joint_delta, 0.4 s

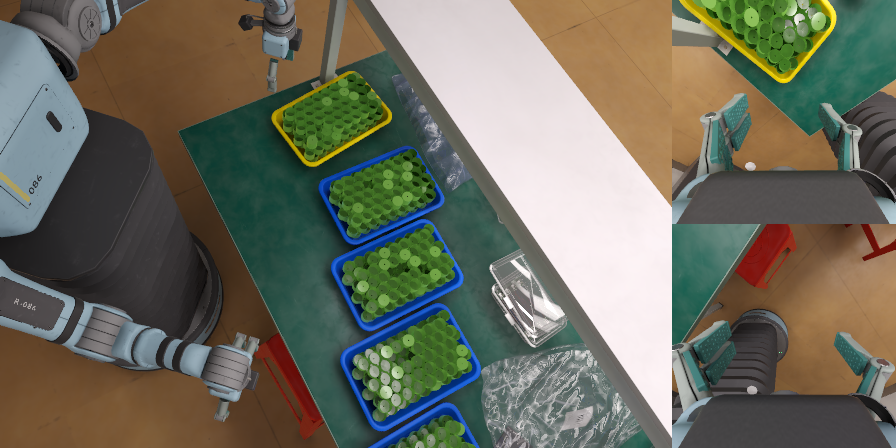R joints 34 0 81 0 -115 0, 454 -212 150, 0 0 -100, 0 -100 0, 120. L joints 8 66 102 69 -102 13, 320 459 232, 0 -1 -100, 3 -100 1, 87. Torso joints 416. Camera 547 -257 1219, 1 37 -93, 95 27 11

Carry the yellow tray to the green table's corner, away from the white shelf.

R500500499500500500500 L442513391541627526433
